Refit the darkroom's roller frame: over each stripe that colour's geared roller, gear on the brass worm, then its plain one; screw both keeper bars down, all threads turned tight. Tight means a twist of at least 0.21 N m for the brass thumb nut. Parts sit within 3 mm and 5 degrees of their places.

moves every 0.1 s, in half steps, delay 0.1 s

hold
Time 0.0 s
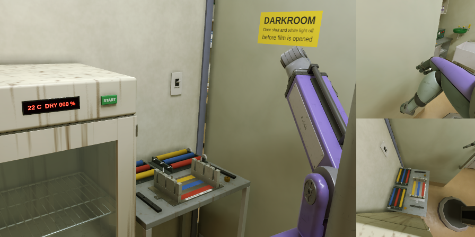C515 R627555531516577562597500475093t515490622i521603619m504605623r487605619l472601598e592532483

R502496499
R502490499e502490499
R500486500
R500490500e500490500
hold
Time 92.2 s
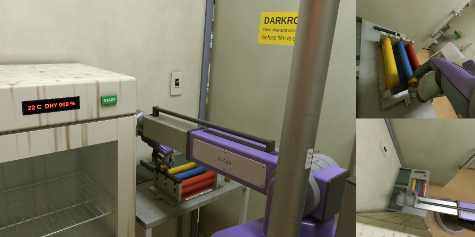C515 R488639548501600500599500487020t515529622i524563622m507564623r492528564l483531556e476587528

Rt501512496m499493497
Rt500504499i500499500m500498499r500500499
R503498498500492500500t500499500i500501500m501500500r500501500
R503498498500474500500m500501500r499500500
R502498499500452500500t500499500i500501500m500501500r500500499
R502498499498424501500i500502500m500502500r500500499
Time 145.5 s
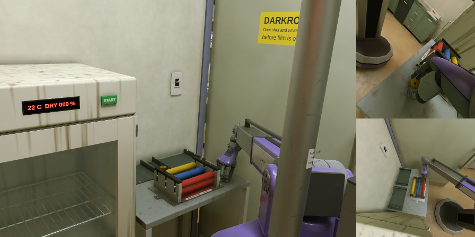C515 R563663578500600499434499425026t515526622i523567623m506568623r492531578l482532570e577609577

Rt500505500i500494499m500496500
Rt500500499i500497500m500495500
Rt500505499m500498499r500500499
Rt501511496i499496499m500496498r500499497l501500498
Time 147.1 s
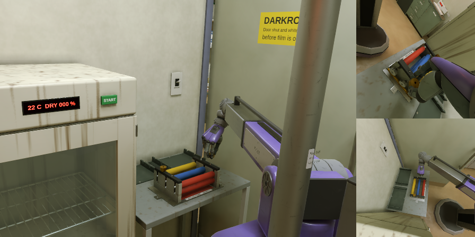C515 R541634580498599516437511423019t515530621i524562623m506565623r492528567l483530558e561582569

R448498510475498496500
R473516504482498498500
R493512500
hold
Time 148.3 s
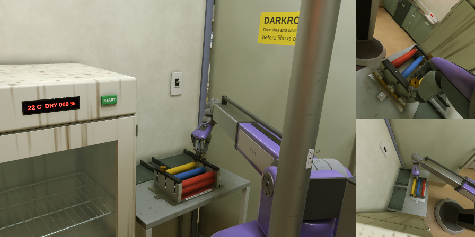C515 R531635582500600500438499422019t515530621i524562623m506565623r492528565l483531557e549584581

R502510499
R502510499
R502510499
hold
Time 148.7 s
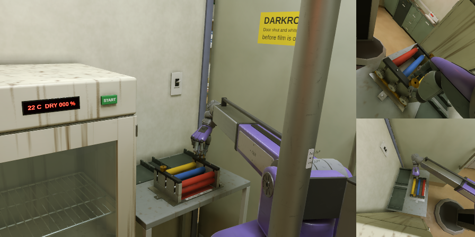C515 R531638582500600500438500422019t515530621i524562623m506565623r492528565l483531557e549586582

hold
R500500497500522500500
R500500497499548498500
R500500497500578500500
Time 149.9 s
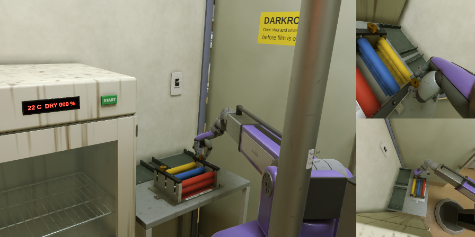C515 R531638582500600498419501559019t516530621i524563623m506565623r492528565l483531557e559587547

R504500502502614499500t500513496i498491498r500501498l501500500
R504500502500614497500
R504500502500614497500
R506500501500614497500
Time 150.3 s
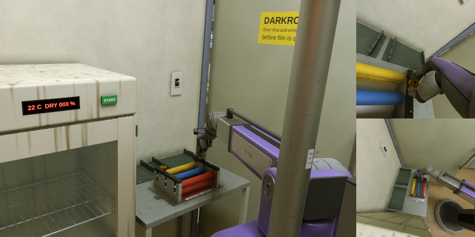C515 R531638583499600499484501599019t516530622i524562623m506565622r492529564l483531556e547587533

R506500501500616497500
R507500500500616497500
R507500500499616498500t498515496i499492498
R507500500499616498500
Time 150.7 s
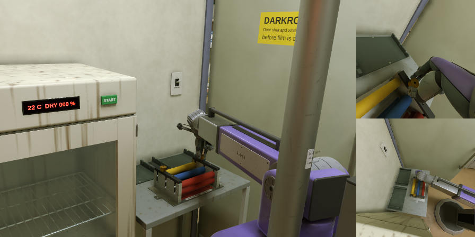C515 R531638583499600500558501582019t516529622i523562623m506564622r493529564l483531556e529587533

R506500498498616497500
R507500495496614498500t499516495i499494499m500495498
R507500495497616500500
R507500495497614500500
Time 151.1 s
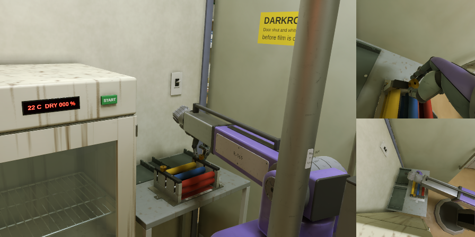C515 R531638583499600501598501517019t515528622i524561622m506564622r493529564l483531556e515587548

R505500497496608498500
R505500497494572499500
R502500496496532501500
Rt504517495i499496499
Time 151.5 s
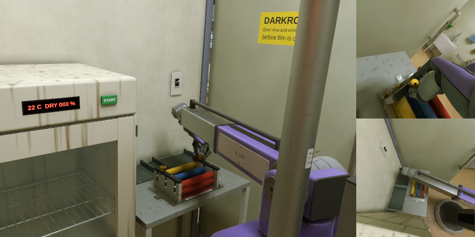C515 R532638583500600501591500459019t512528622i524559622m507564622r493529564l483531556e513587567

hold
hold
R502498499500500500500
hold
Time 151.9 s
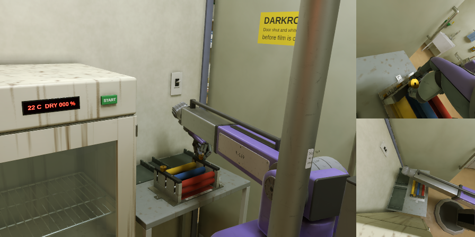C515 R532638583500600500590500457019t514528622i524560622m507564622r493529564l483531556e514587567

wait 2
R502498499500500500500
hold
Rt504517494
hold
Rt503512496i499496499m500496498
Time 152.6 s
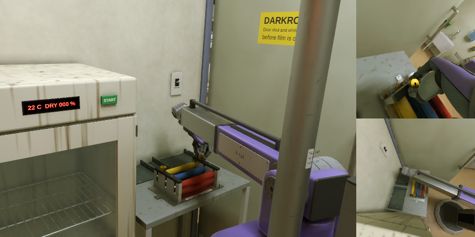C515 R531638583501600501590500457019t514529622i524560622m507564622r493529564l483531556e513587567

R502500496498498501500t500503500i500499500m500499500r500500499
R504500495497496502500t500499500i500501500m500501500r500500501
R502500496497494502500r499500500
R500500497498490501500t499500500i500501500m500501500r500500499
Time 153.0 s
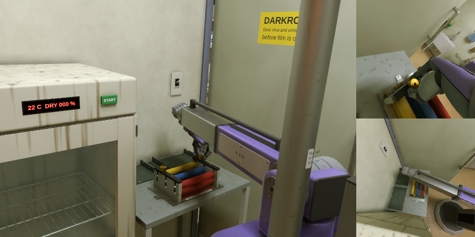C515 R532638583500600500591500459022t514526623i524561623m507565622r493529565l483531556e514587567

R499500496500472500500t499500500i500501500m500502500r500500499
R499498496500448500500t499497500i500503500m500504500
R499498498501420502500t500495499i500512500m500506500r500500503l500500502
R499498498501400502500i500510500m500504500r499500503l499500508
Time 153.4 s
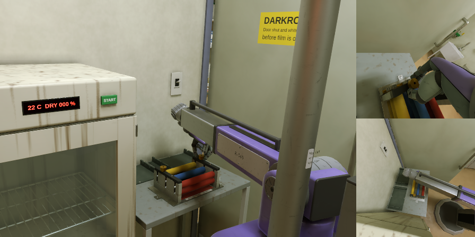C515 R531639583500600499598500482027t514524623i524564623m507568622r493529565l483531557e513587562

R499498498503390500500t501500499i500506500r499501509l499500506
R500498497503386500500t501502500i499500500l499501509
R500498500501384502500i500499500l500501505
R502498499501384502500r499502505l500501506
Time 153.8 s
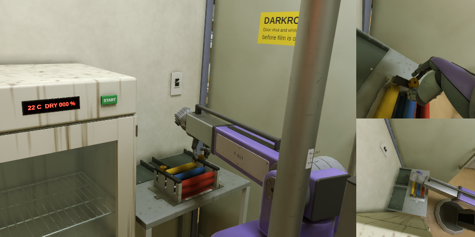C515 R531639583500600499585501553033t515523622i524572623m507571622r492530573l482531565e517587544

R500496497503384500500r500501503l500501502
R500496497504386502500r500501503l500501502
R500496497502386503500l500501502
R502498499502386503500
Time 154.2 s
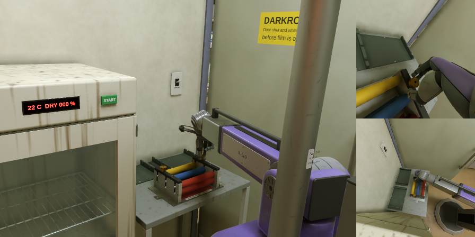C515 R531639582501600498524502597033t515524622i524571623m507571622r492531578l482532569e533587532

R502496499502386503500
R502496499502386503500
R502496499501386504500
R501496502501386504500
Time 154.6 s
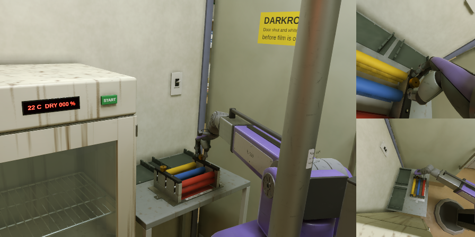C515 R531639582501600499449502586033t515524622i524571623m507571622r492531578l482533570e550587534

R501496502501386504500
R502496499500386503500
R500496497500386503500
R502496499498386504500
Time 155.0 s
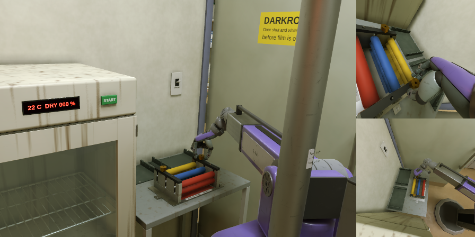C515 R531639582501600500404501526033t515524622i524571623m507571622r492531578l482533570e560587551

R502496499497384502500
R502498499498386501500
R502498499498386501500
R502496499498396501500
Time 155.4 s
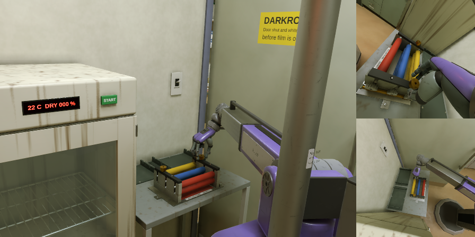C515 R531639582500600500412500452033t515524622i524571623m507571622r492531578l482533570e557588571

R500496500497432500500
R500496500497470500500
hold
hold
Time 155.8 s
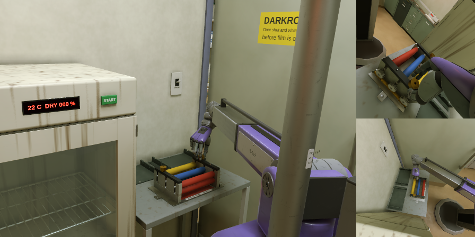C515 R531639582500600499438499421033t515524622i524571623m507571622r492531578l482533570e549588581

Rm500501500
R500498497t500504500i500496500m500497500
Rt500505500i500495500m500496500
Rt500505500i500495500
R502498499500502500500t500499500i500496500m500496500
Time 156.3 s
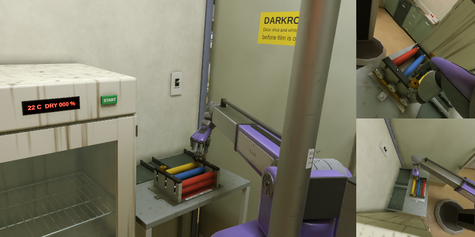C515 R531639582500600499438499421027t515526622i524567623m507568622r492531578l482533570e549588582

Rt501504499i499498500m500499500r500500499
R500498497500508500500t502515495i499494498m499495498r500499497l501499498
R500498497500528500500t503526490i498489497m499490496r500499496l501499496
R500498497500554500500t502522492i499491498m499492497r500499496l502499496
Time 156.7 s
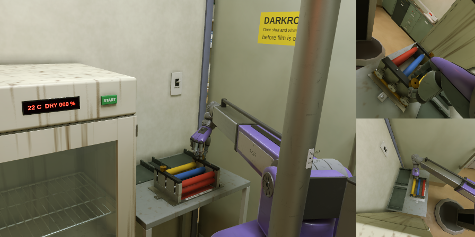C515 R531639582500600499432499427020t515529621i523563622m506564622r492531576l482532568e550588581

R499496496502582499500t503526490i498489497m500491497r500499496l502500496
R498496497502602499500t504528488i498487496m500489496r500499496l502500496
R498496497501612502500t504527488r500499496l501499496
R499496498501614502500t504525490i499489497m500491496r500499496l500499496
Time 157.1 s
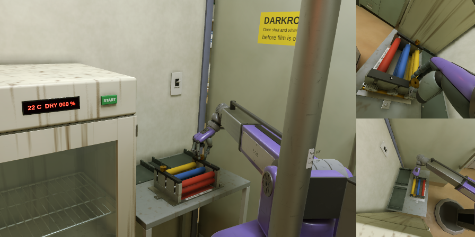C515 R531639582501600499404500471019t514529621i523563622m506564622r492530572l484531563e557588571

R499496498500614500500t504522491i499490497m500492496r500499496l500499496
R499496498502614499500t504520492i499492497m500494497r500499496
R499496498502614499500t503517494i498493498m499494498r500499496l500500498
R499496498502614499500t503516494r500500496l500501498
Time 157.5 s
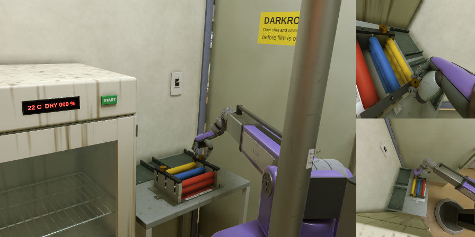C515 R531639582500600498411501546020t515530621i524564622m506565621r492528568l483530559e560587551

R500496500502614499500t503519493i498491498m500492498
R500496500503614498500t503520493i498489498m500492497r500500497
R500496500503614498500t503522492i498487497m500490496r500500497
R500496500502612499500t503521492
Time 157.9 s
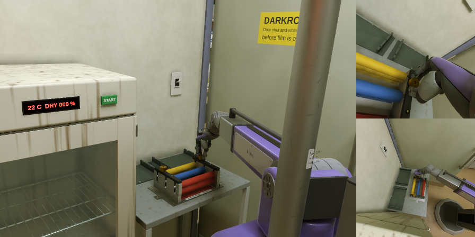C515 R531639582500600498468502595020t515530621i523565623m506565622r492528565l483531557e550587535

R503496500502614499500t503519493i499488497m500491497r500501498
R503496500500614497500t502517494i499490497m500492497
R503496500500616497500t502515495m500493498
R503496500500614497500t501514495i498491498m500494498
